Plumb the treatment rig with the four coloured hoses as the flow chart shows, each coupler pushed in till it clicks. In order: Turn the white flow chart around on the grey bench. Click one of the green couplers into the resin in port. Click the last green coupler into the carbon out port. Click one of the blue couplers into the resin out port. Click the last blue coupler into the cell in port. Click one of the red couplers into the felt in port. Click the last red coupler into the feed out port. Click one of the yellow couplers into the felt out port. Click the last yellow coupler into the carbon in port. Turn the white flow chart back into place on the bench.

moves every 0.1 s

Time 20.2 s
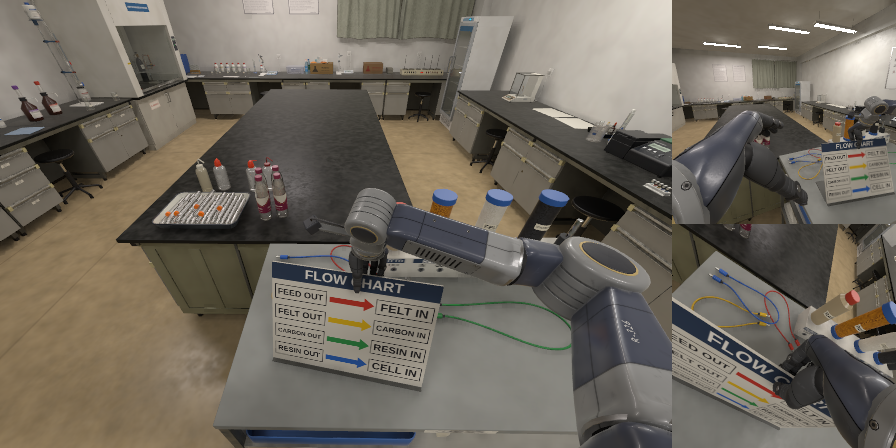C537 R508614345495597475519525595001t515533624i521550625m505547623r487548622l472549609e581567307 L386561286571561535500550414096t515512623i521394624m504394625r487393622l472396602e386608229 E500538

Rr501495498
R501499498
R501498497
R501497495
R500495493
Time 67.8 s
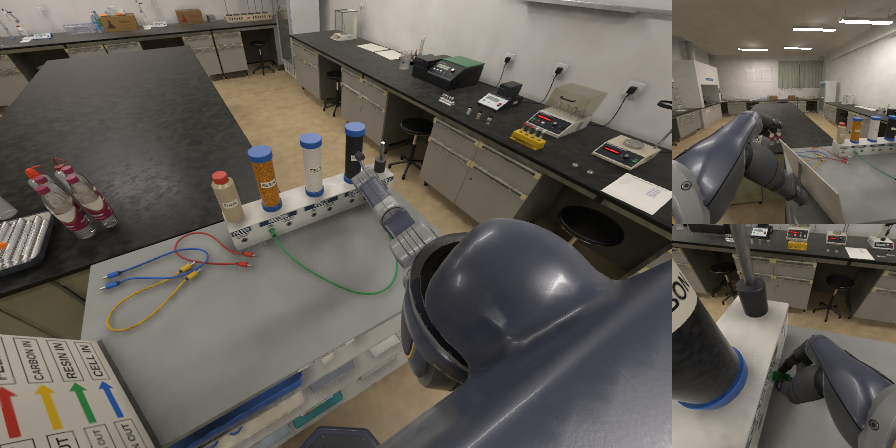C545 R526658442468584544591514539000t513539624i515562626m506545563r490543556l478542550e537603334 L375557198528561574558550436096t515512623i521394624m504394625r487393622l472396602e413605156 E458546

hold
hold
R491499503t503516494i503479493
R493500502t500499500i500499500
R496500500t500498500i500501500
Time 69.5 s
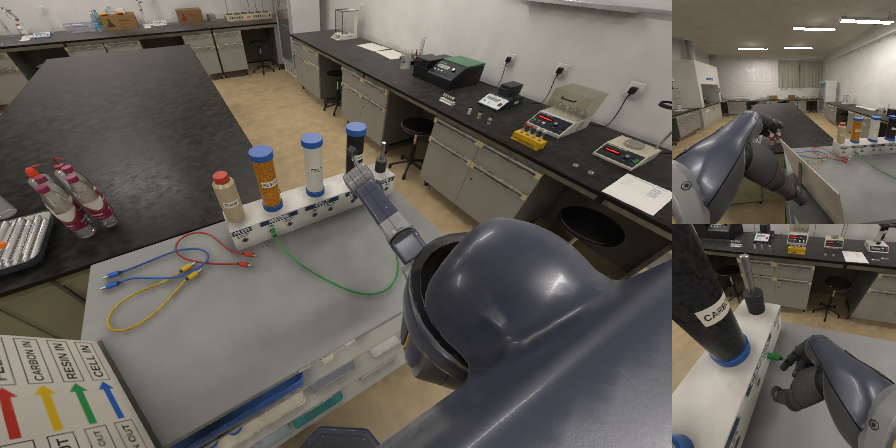C546 R517645425467583545590514540015t515526625i515569626m507543574r490541565l479540558e545612323 L375558198528561574558550436096t515512623i521394624m504394625r487393622l472396602e414605156 E458546

R469499460r500499501l500500501e498516483
R468500459l500499501e494516483
R468500458e491515483
R467501458e490513484
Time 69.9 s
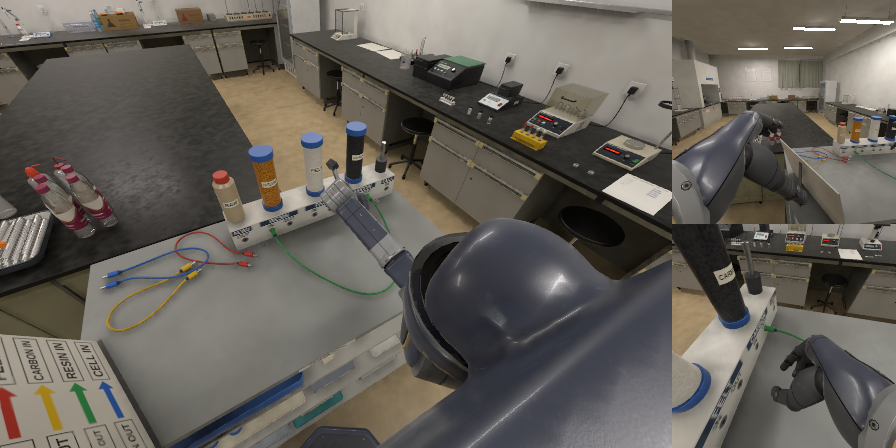C546 R503644407467583545590514540015t515526625i515569626m507543574r490540566l479539560e543619315 L375557198528561574558550436096t515512623i521394624m504394625r487393622l472396602e414605156 E458546

R467501459e489511486
R468500459e489510488
R469500460e488508489
R471500463e488506491
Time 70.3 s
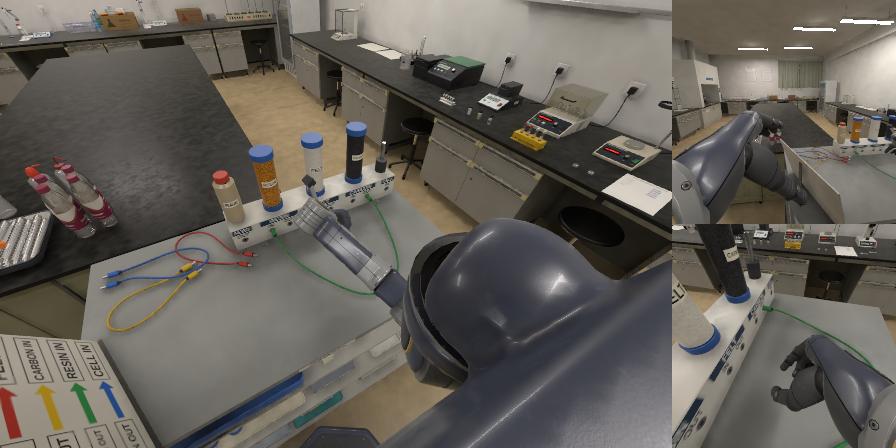C546 R489644389467583545590514540015t515526625i515569626m507543574r490540566l479539560e538624309 L375557198528561574558550436096t515512623i521394624m504394625r487393622l472396602e414605156 E458546

R474500466e489505494
R481500474e492503497
R487500482
R494501491
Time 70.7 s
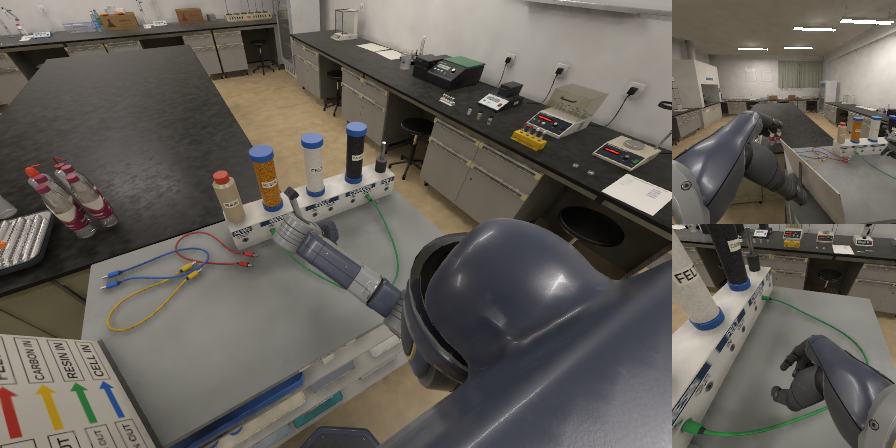C546 R481644379467583545590514540015t515526625i515569626m507543574r490540566l479539560e535625307 L375558198528561574558550436096t515512623i521394624m504394625r487393622l472396602e414605156 E458546

hold
hold
hold
hold
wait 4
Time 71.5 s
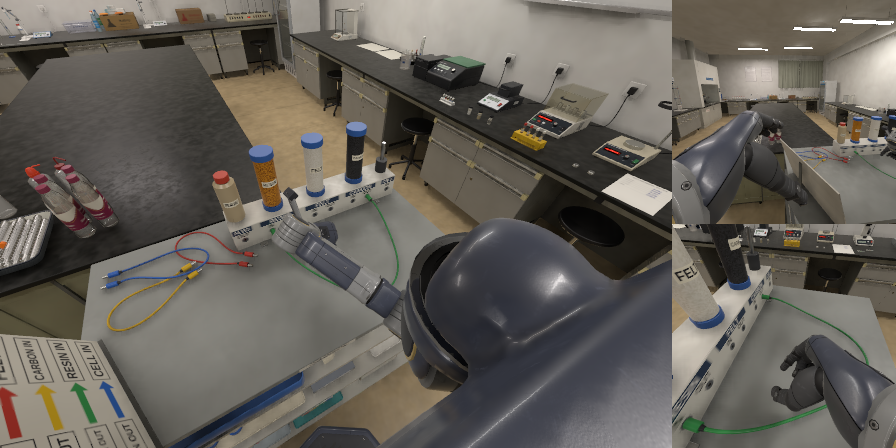C546 R480645379467583544590514540015t515526625i515569626m507543574r490540566l479539560e535625306 L375558198528561574558550436096t515512623i521394624m504394625r487393622l472396602e414605156 E458546

B500502505
B502506519
R501499499 B504512536
B505516546
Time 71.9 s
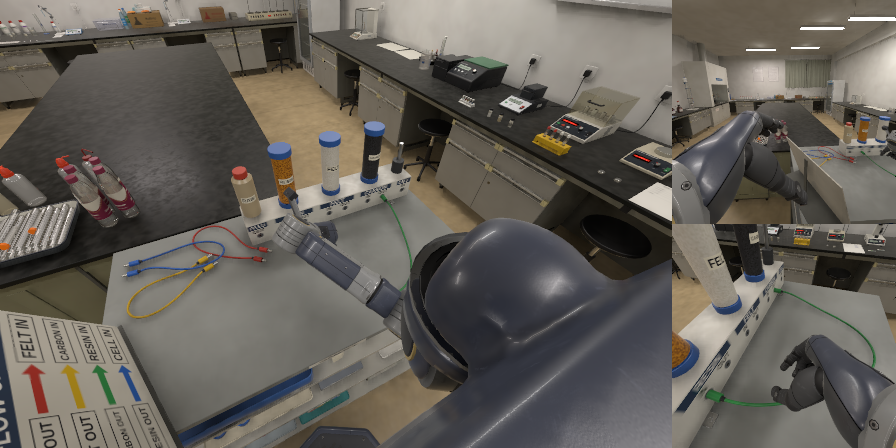C546 R480645379467583544590515541015t515526625i515569626m507543574r490540566l479539560e536625305 L375557198528561574558550436096t515512623i521394624m504394625r487393622l472396602e412605157 E458546

B505517546
B504513536
B502507519
B502504513
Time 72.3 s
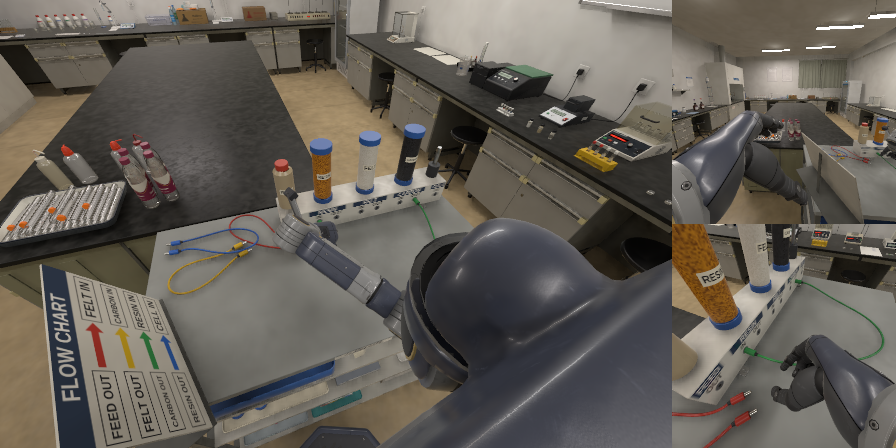C545 R482644380468583545590514540015t515526625i515569626m507543574r490540566l479539560e537625307 L376558198529561574559550436096t515512623i521394624m504394625r487393622l472396602e416605157 E458546

B504506523
B506511540
B507515548
B507515546
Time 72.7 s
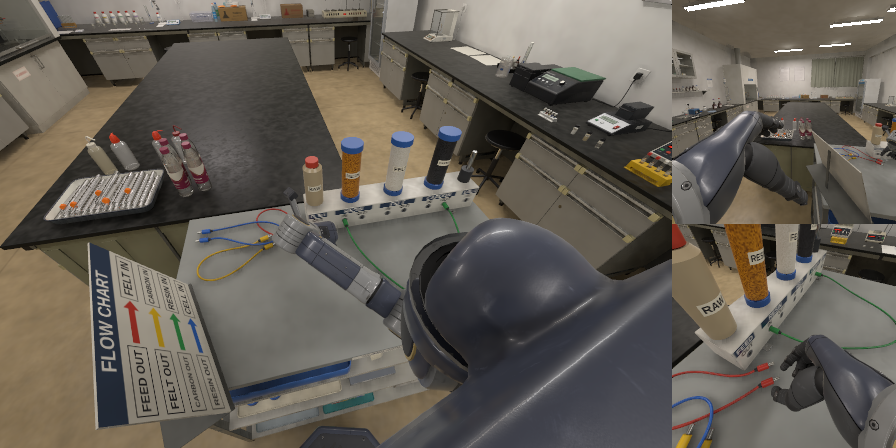C546 R480645379467583544590515540015t515526625i515569626m507543574r490540566l479539560e536625305 L375557198528561574558550436096t515512623i521394624m504394625r487393622l472396602e413605157 E458546

B506511533
B503505516
B503503514
B505507527
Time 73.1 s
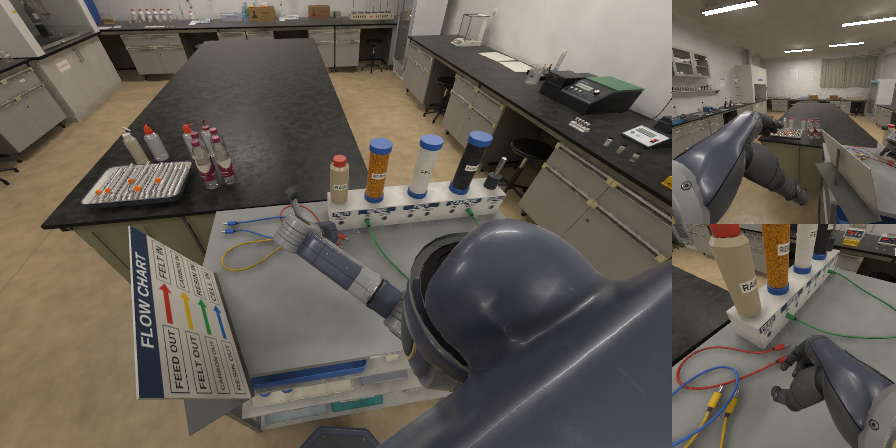C546 R481644379467583544590514540015t515526625i515569626m507543574r490540566l479539560e536625306 L376557198528561574558550436096t515512623i521394624m504394625r487393622l472396602e413605157 E458546

B509512542
R495499498500500499500 B510514548
B509513543
B506509528
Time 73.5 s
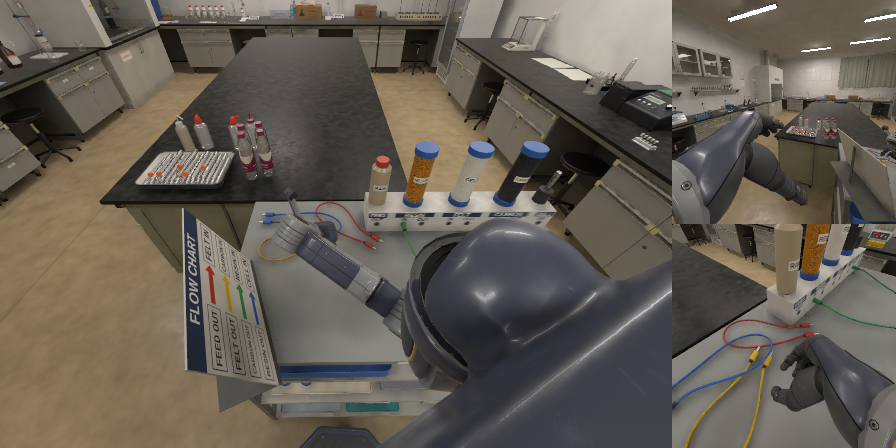C546 R481645379468584544590513540015t515526625i515569626m507543574r490540566l479539560e538625307 L375558198529561574559550436096t515512623i521394624m504394625r487393622l472396602e416605157 E458546

R504499499
hold
hold
hold
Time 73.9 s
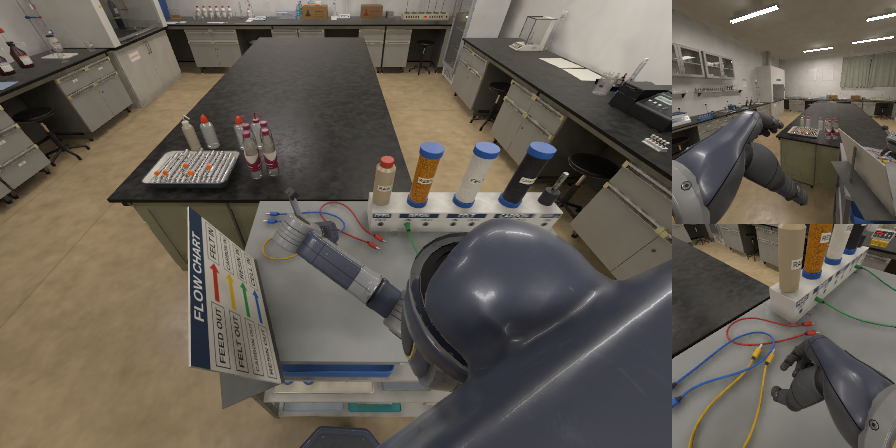C546 R480645379467583544590514540015t515526625i515569626m507543574r490540566l479539560e533625306 L376557198528561574558551436096t515512623i521394624m504394625r487393622l472396602e413605155 E458546

hold
hold
hold
hold
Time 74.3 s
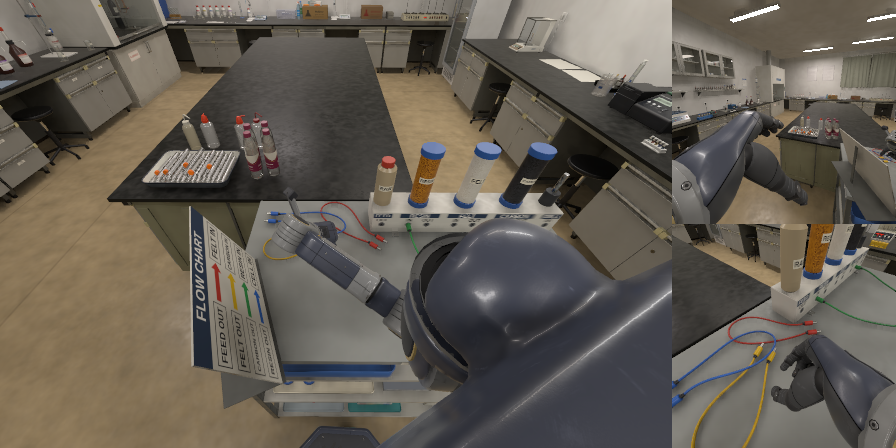C546 R481644379468584544590514540015t515526625i515569626m507543574r490540566l479539560e535625307 L375558198529561574558550436096t515512623i521394624m504394625r487393622l472396602e415605156 E458546

hold
hold
R496500507500495500500
R489500514501489499500
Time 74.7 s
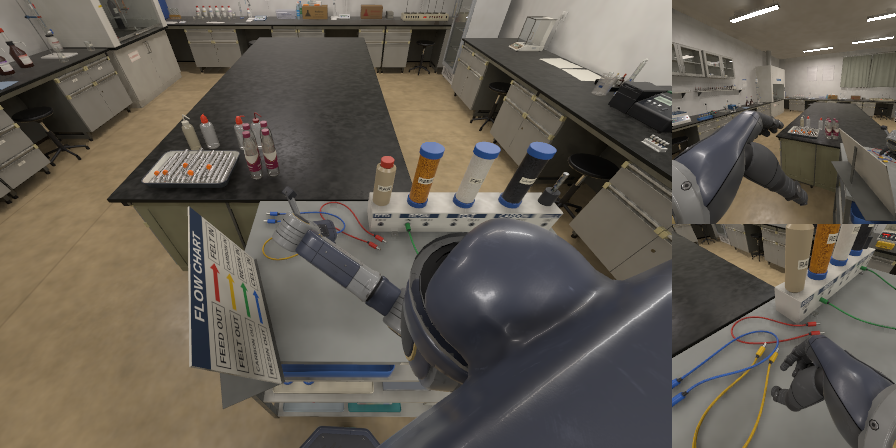C546 R479644381465584543588514545015t515526625i515569626m507543574r490540566l479539560e534625307 L375557198528561574558550436096t515512623i521394624m504394625r487393622l472396602e414605156 E458546

R483501523502482498500
R477501530502475498500
R474501536503471498500e507486522
R471502540504468498500e507481527
